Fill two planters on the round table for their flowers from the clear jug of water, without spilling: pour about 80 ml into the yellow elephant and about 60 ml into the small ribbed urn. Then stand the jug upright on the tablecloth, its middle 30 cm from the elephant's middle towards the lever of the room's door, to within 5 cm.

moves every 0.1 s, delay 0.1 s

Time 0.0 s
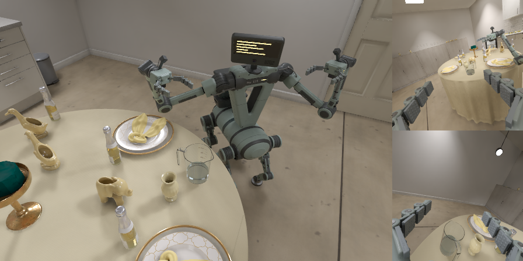C539 R485631470567507426427490432116e454703552 L643637506419507442442506581116e700717552

hold
R500498500 L500498500
R500492500e500492500 L500492500e500492500
R500484500e500484500 L500484500e500484500
R500477500e500478499 L500477501e501478499
R500475500e499476498 L500475500e502475498
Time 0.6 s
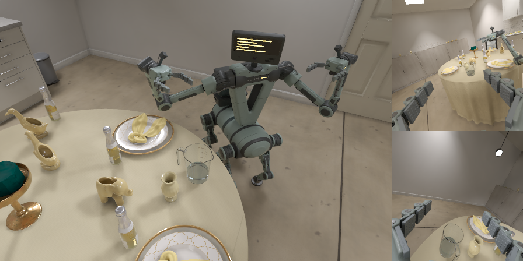C539 R485624469567507427427490432116e454696551 L643630506419507442442506581116e700710552

R500478500e500478499 L500478500e501478499
R500481500e500481500 L500481500e500481501
R500481500e500481500 L500481500e500481501
R500480500e500480500 L500480500e500481500
R500480500e500480500 L500481500e499481500
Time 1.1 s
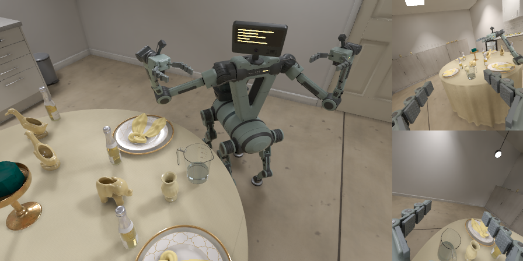C539 R485613469567507427427490432116e454685551 L643618506419507442442506581116e701698551

R500481500e500481501 L500481500e499481500
R500485500e501484502 L500484500e499484502
R500492500e501490503 L500491500e498491503
hold
hold
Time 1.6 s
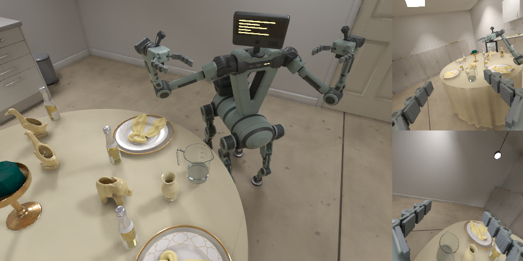C539 R485606469567507426427490432116e454678552 L643612506419507442442506581116e700692552

hold
hold
R500499500500500500478 L499500500
R500502500502502500500 L496501502501503501500
R500505499505505501460 L492502505503507502500
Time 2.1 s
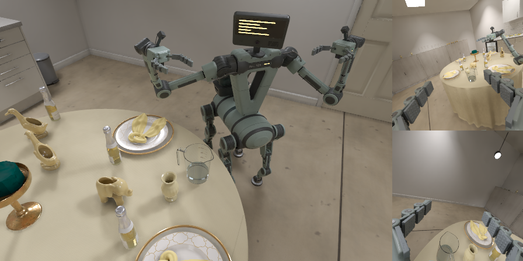C539 R485607469567508426426491433116e454678552 L642612506418507443443505582116e700692552

R500508498507507501460 L489502507504509502500
R500511498508508501460 L487502509505511503500
R500516498509510501460 L485502511506514503500
R501520498510511501460 L484502514506516503500
R501524498511512501460 L484501516506517504500
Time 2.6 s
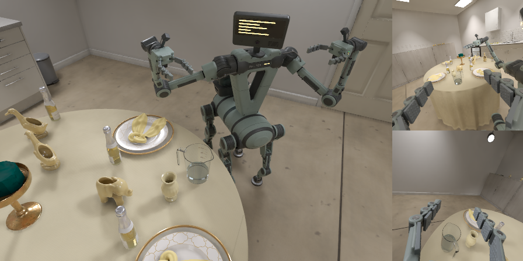C539 R485614468553521418416499446067e454678555 L635613512407507465464494593116e696693548

R501528498511513501466 L485500516506517504500
R501531499511513501500 L487499517506517504500e486503487
R502533499511513501500 L489498518506517504500e485502487
R501535499510514501500 L491498518506517503500
R501536499510514501500 L493497518505517503500
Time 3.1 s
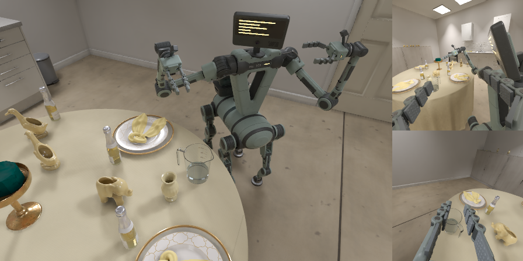C539 R486631467530539413405507470033e454682561 L628613522400502497497481598116e688695542

R501537499510514501500e499502516 L495496518505518504500
R501537498509515501500e499500514 L497495518505518504500
R500538498508515501500e500500511 L498495518505517503500
R500538497508515501500e499498509 L500495517504517503500
R499537497508515501500 L502495516504518503500
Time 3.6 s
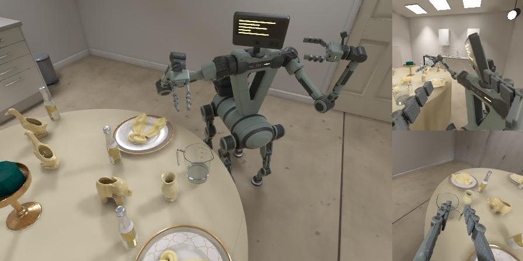C539 R486652466505554416400508500033e454682568 L627610532405495530531473591116e681695537

R499536497508515501500 L504495515504518504500
R498535495507516501500 L506494515504518504500
R498533494506516502500 L508494514504517503500
R497530494506515502500 L509494512504517503500
R496525494505514501500e498491485 L510495510503516504500
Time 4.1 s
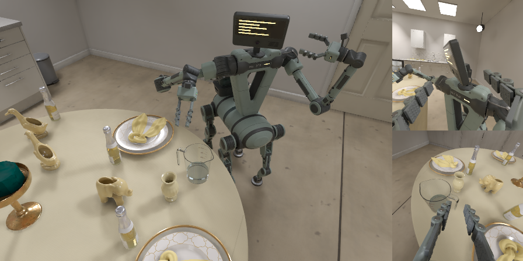C539 R485671463479563426405504530033e452677566 L631607540421485559561469573116e673696532

R496520494504512501500e499493484 L509495508502514503500
R497515494503510501500 L508496506502512502500
R498511495503507501500 L506497505502509502500
R498507497502505501500 L505498503501506502500
R499504499
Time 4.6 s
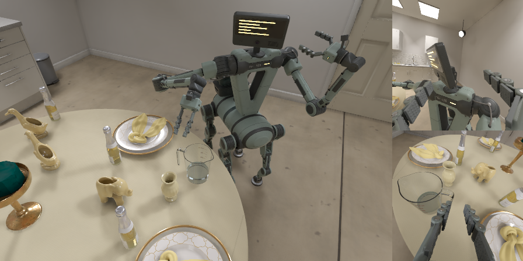C539 R483679460465567434411500546033e452672559 L635605543435480573575470558116e667696530

L500500500500501500500
R500500500 L500500500
hold
R500500499
R501504496
R501510493
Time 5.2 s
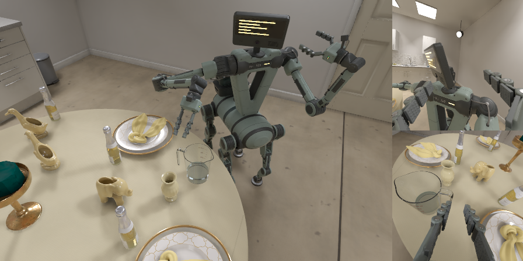C539 R483680460465567434412500547033e452672559 L635605543436480574576470558116e667696530

R501514490500501500500
R502516487
R502520485e501498492
R501522484e502499491
R499519484e501498493
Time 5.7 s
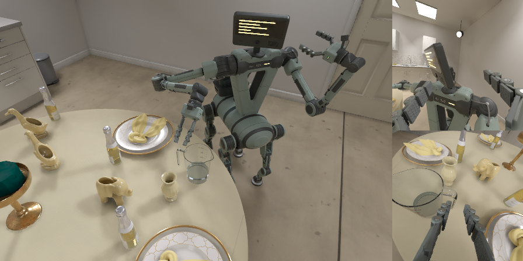C539 R483689453464567435412500548033e452670555 L635605543436480574576470558116e667696530

R497516486500500500500
R495513488
R494512489
R494510490
R496509492
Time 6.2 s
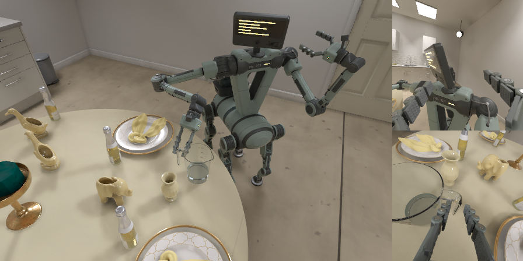C539 R481697446464567435412500548033e452668553 L635605543436480574576470558116e667696530

R497507493
R498505495
R498502497
hold
R500500500
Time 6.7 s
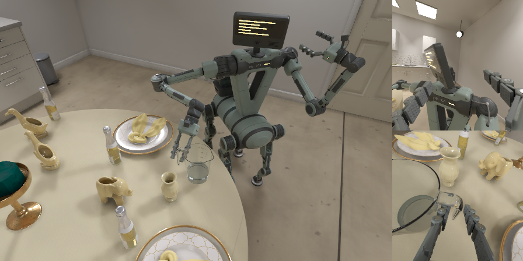C539 R479700443464567435412500548033e452667552 L635605543436480574576470558116e667696530

R500500500500500500467
hold
hold
hold
hold
hold
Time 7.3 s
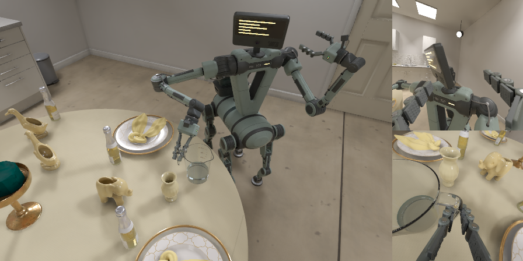C539 R480700443465567435412500548010e452667552 L635605543436480574576470558116e667696530

hold
hold
R500500500
R500496500
R500491500
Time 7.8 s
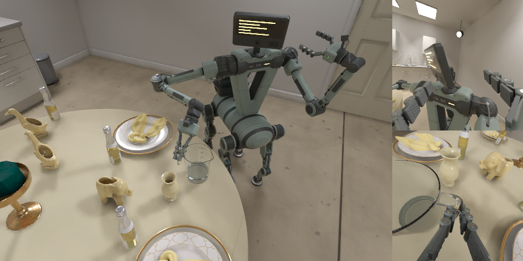C539 R480699443465567435412501548009e452668552 L635605543436480574576470558116e667696530

R500486500
R500483500
R501482500499500498500
R501483500
R500485500
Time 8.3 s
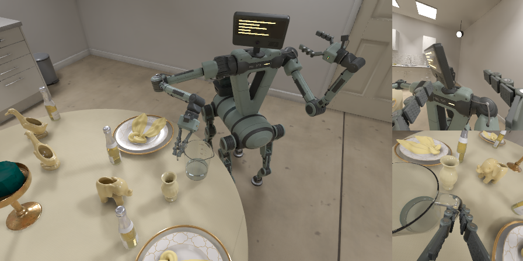C539 R480692443464567435412499548009e452667550 L635605543436480574576470558116e667696530

R500489501
R500493500
hold
hold
R501499501499500499500
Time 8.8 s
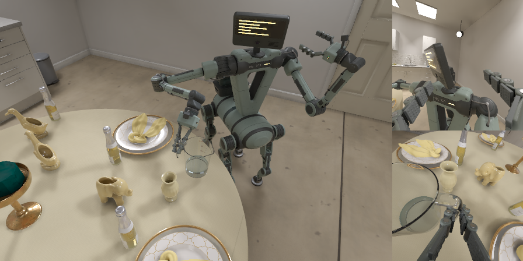C539 R479689443464567435412499548009e452666549 L635605543436480574576470558116e667696530

hold
R499498500
R494495499 L503499502500503501500
R489492499500500501500 L506498503501506501500
R484489499501500502500 L508497503502509502500
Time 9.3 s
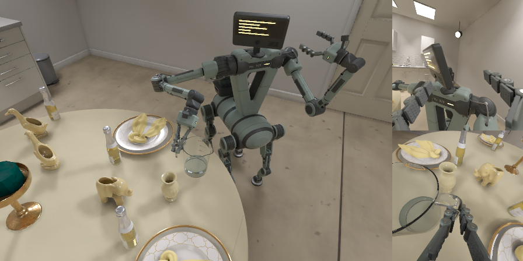C539 R477687443464567435412498548009e452667550 L636605543439478576579470554116e666696530

R480487499502500503500 L510497503502511503500e485500495
R475484498502501504500 L512497502501514503500
R471482497502501505500 L514496501502515503500
R467479497502500506500 L516496500502516504500
R463477497503500506500e500495498 L517497499502517505500
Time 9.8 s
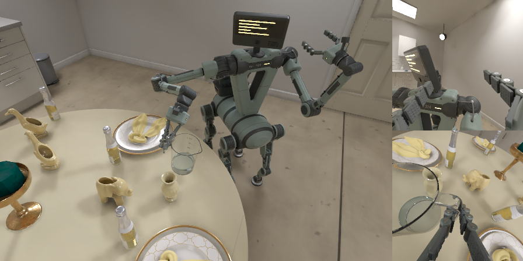C539 R462679442457567440413486547009e452667550 L643603544463472589592474530116e658696527

R459477496503501507500 L517497496502517504500
R458477495503501508500 L518497494502517504500
R457478494504500508500 L518498493501517505500
R456479494504500508500 L518499491501516505500
R455480493503500508500 L517500489502516505500
